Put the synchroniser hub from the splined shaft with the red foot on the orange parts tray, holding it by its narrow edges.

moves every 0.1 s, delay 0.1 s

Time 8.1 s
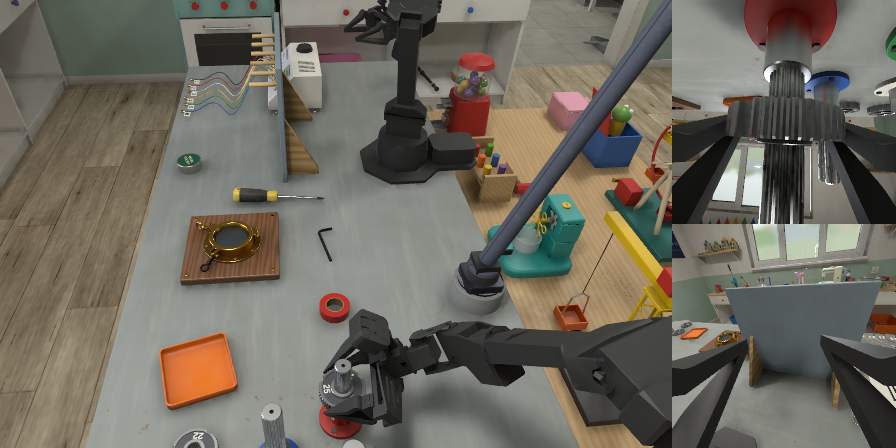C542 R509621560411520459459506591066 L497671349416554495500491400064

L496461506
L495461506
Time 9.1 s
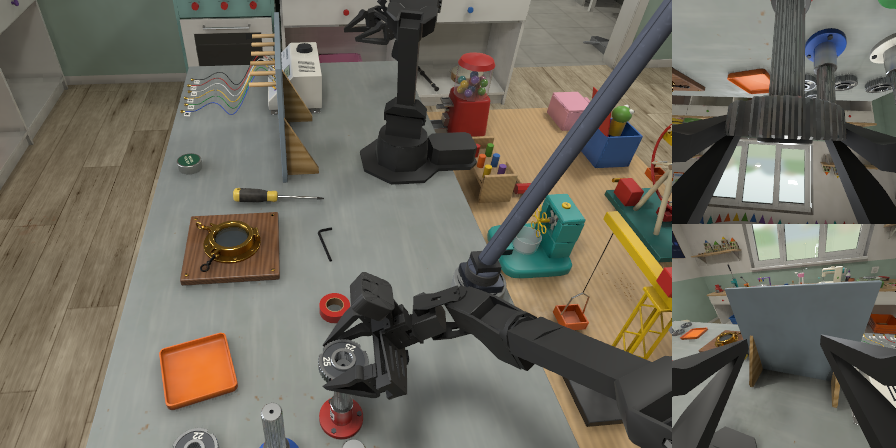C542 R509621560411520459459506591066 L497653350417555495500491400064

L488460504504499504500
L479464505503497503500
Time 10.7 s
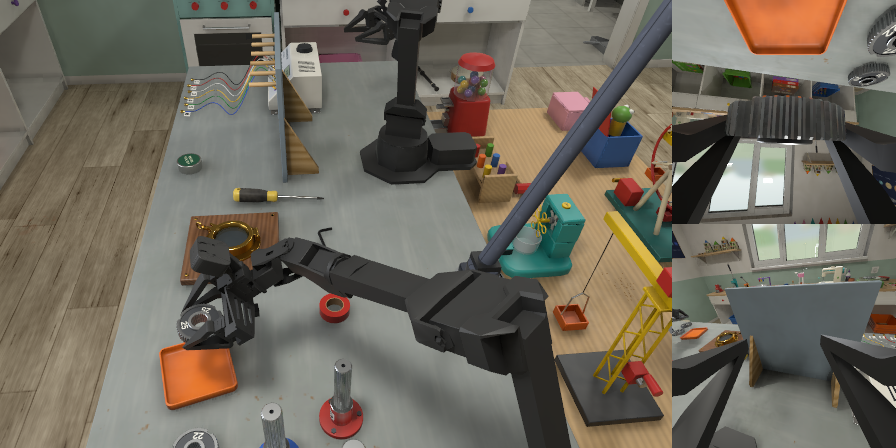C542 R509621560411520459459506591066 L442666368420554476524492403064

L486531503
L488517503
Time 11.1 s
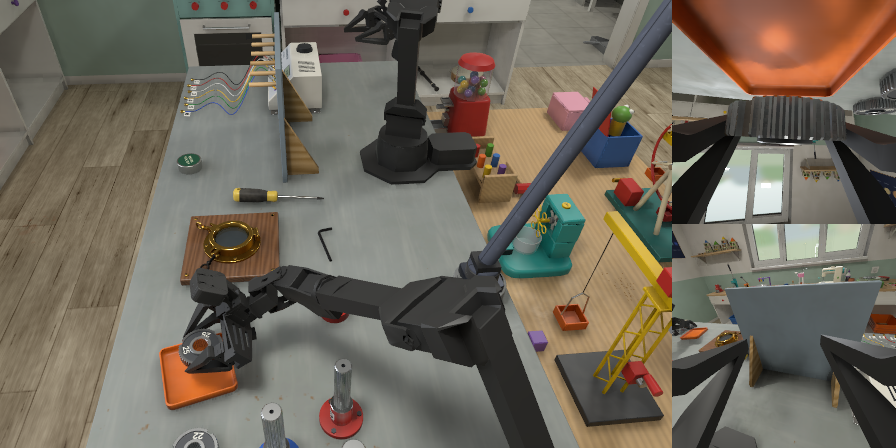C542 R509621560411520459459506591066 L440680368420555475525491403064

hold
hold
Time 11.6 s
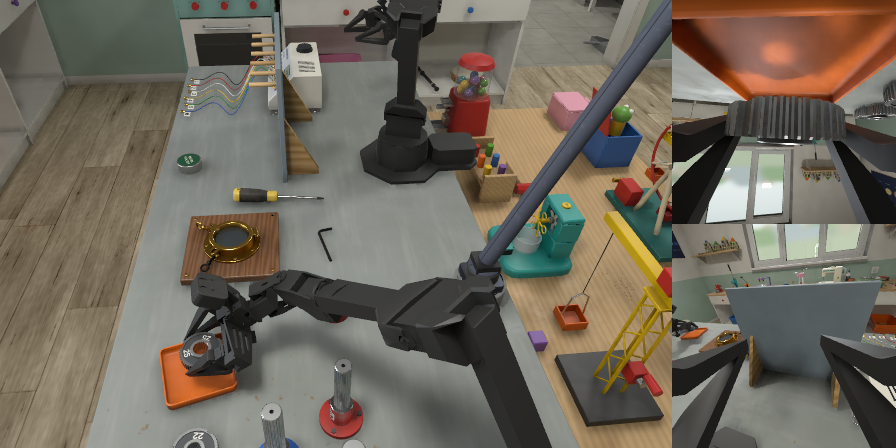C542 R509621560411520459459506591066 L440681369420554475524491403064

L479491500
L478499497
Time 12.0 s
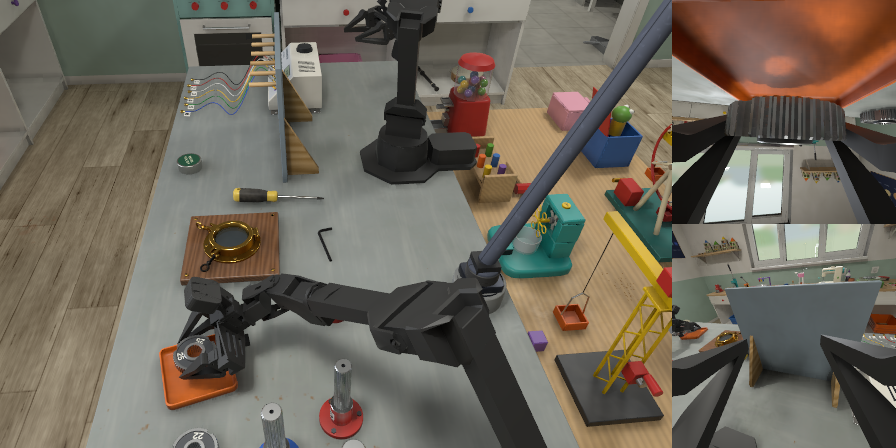C542 R509621560411520459459506591066 L436685368420554474525492404064

L489498500
L492493502
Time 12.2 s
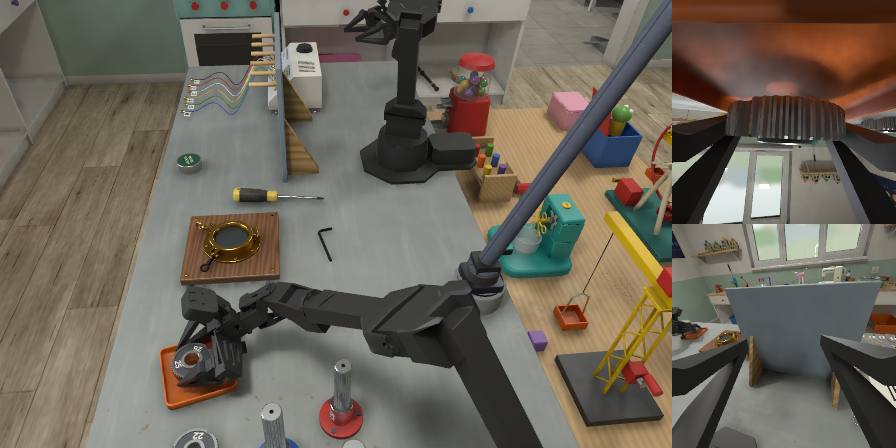C542 R509621560411520459459506591066 L436688367420554474526492404064

hold
hold
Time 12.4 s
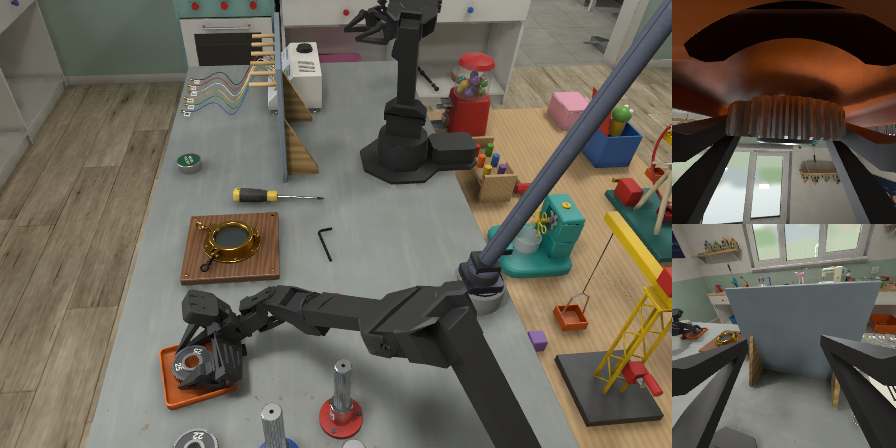C542 R509621560411520459459506591066 L435689367420554475525493404064

hold
L494485502501500503510
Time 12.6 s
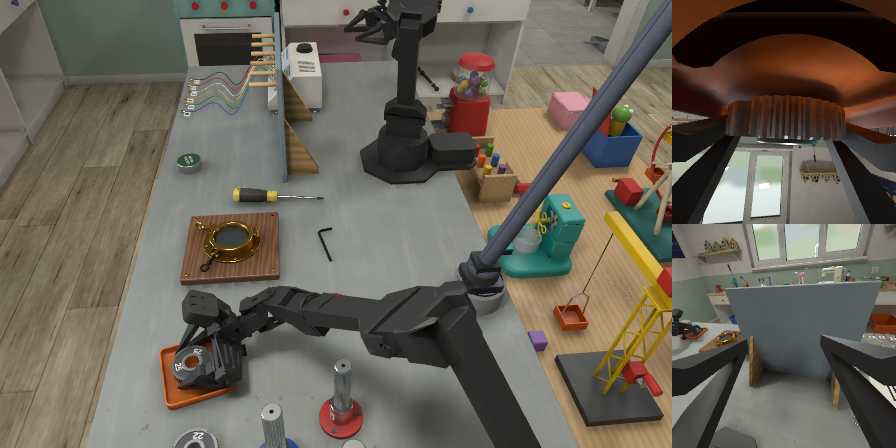C542 R509621560411520459459506591066 L435689367420554475525493404064

hold
L494484502
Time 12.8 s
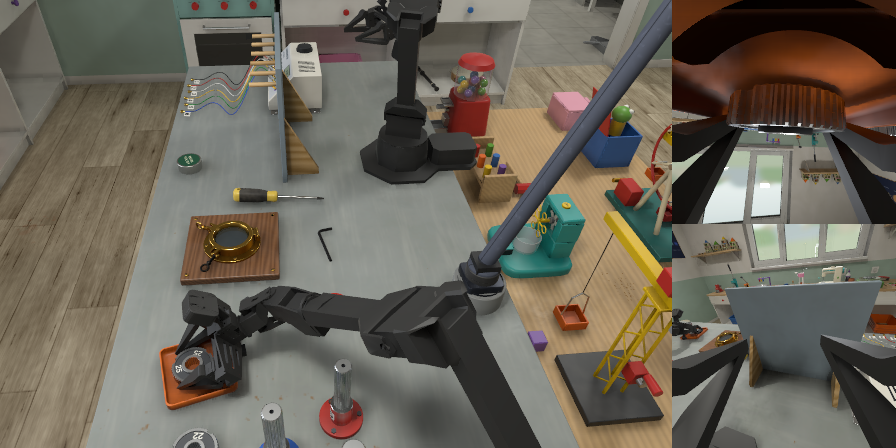C542 R509621560411520459459506591066 L435689367419554474525492404066

L494480502502500503500
L493474502503500504500
L491465501
L490453501504499505500
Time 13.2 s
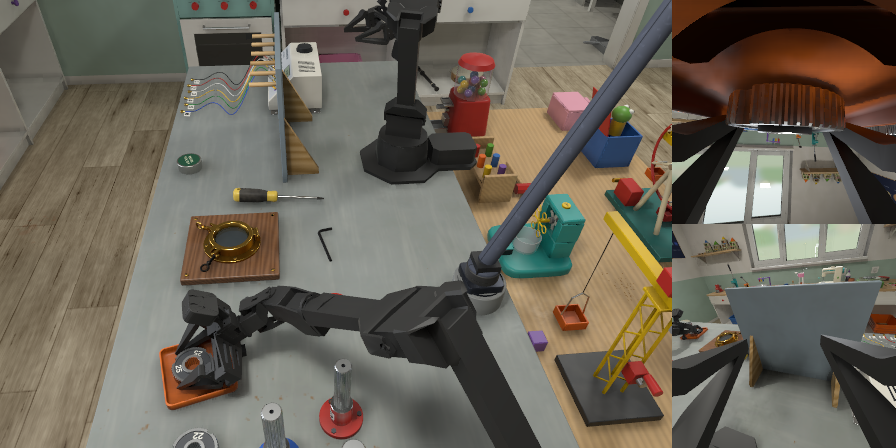C542 R509621560411520459459506591066 L435689367420554474525492404066

L492440501504499505500
L497431502504500504500
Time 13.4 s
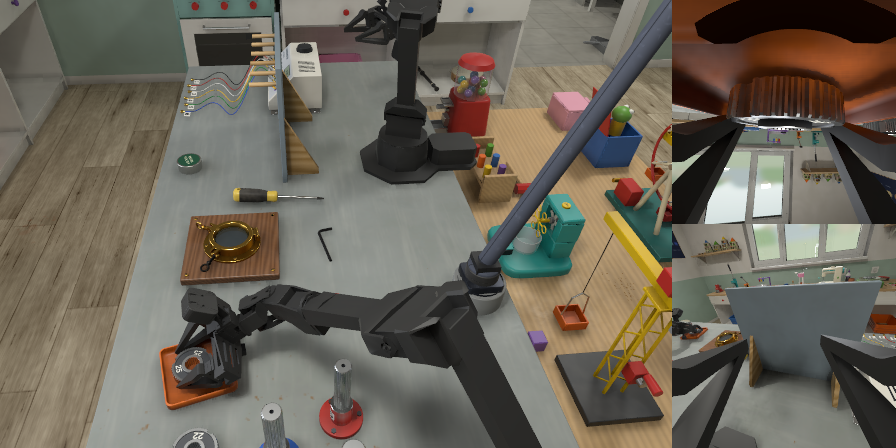C542 R509621560411520459459506591066 L435686367420554475525492403066

L505427504503500504500
L512426506
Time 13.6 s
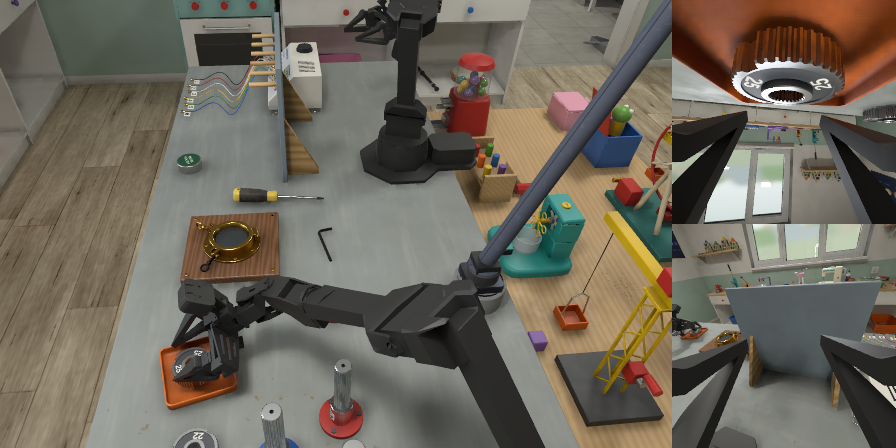C542 R509621560411520459459506591066 L435679367420554475525491403066

L516435508
L516447510
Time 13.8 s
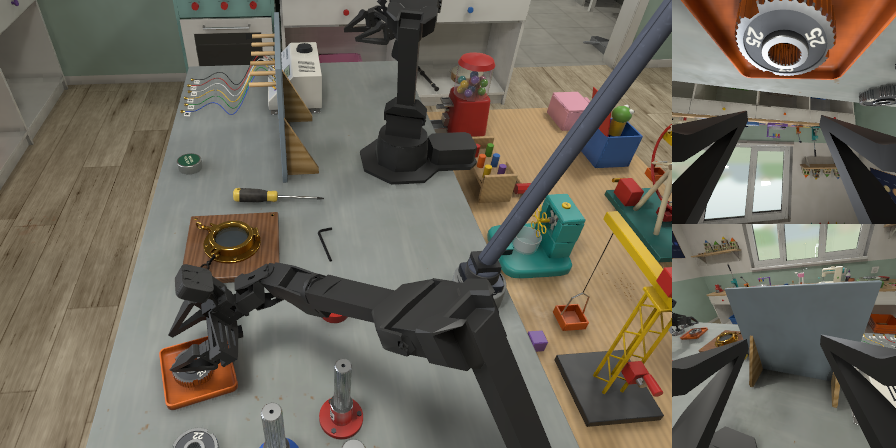C542 R509621560411520459459506591066 L437670367419553474526492404066

L512462508
hold
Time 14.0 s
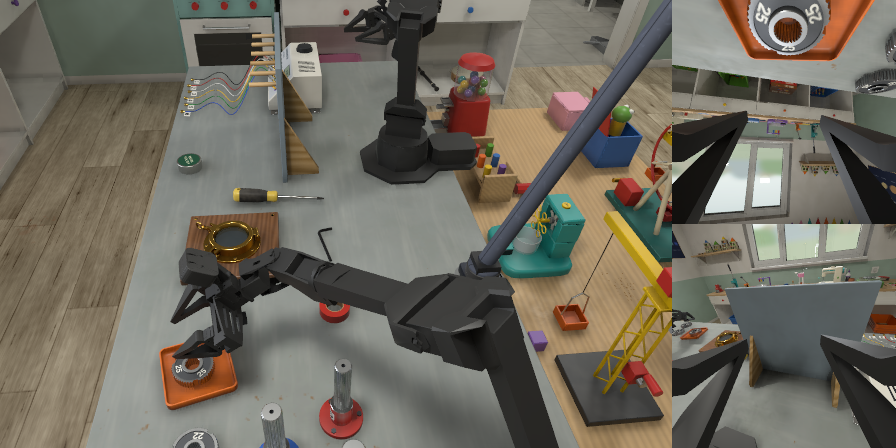C542 R509621560411520459459506591066 L439665369419553475525493404066

hold
hold
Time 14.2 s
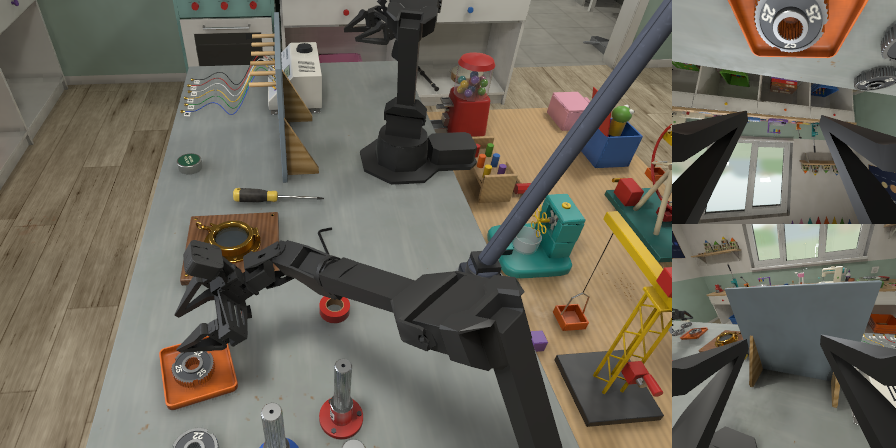C542 R509621560411520459459506591066 L440664369419553475525493404066

hold
hold
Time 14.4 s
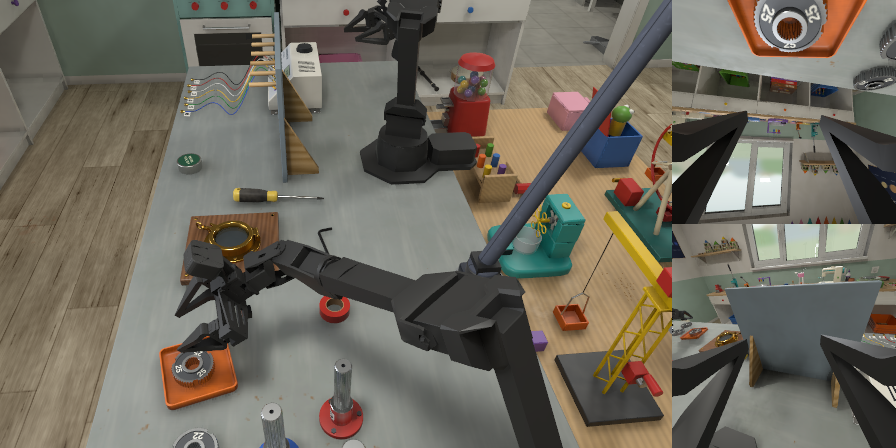C542 R509621560411520459459506591066 L440664369419553475525492404066

hold
hold
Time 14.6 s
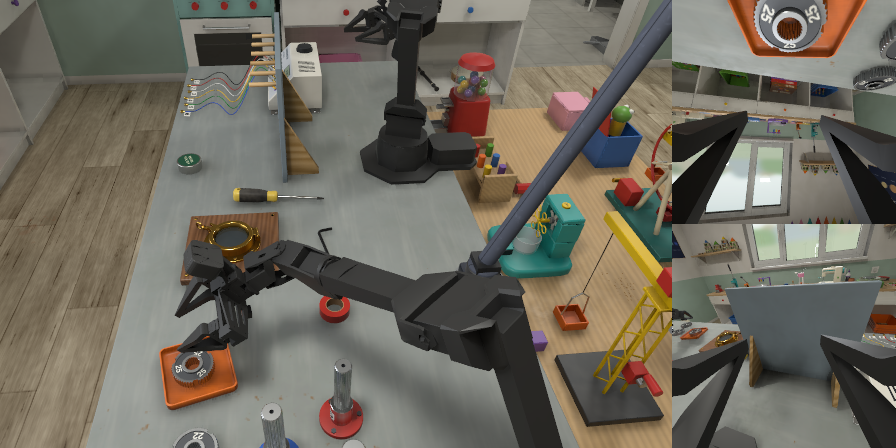C542 R509621560411520459459506591066 L440664369419553475525492404066

hold
hold
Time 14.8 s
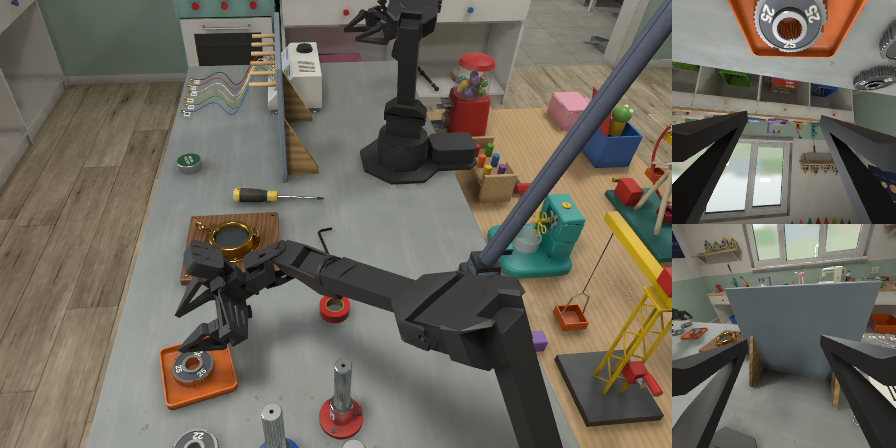C542 R509621560411520459459506591066 L440664369419553475525492404066

hold
hold
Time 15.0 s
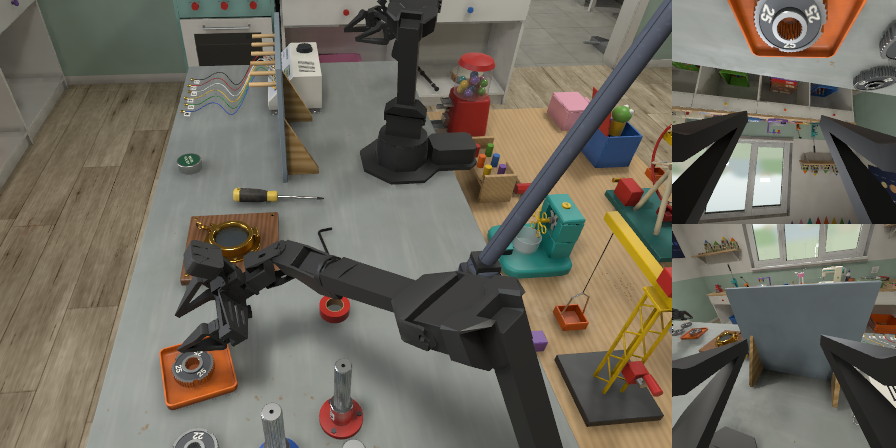C542 R509621560411520459459506591066 L440664369419553475525492404066

done
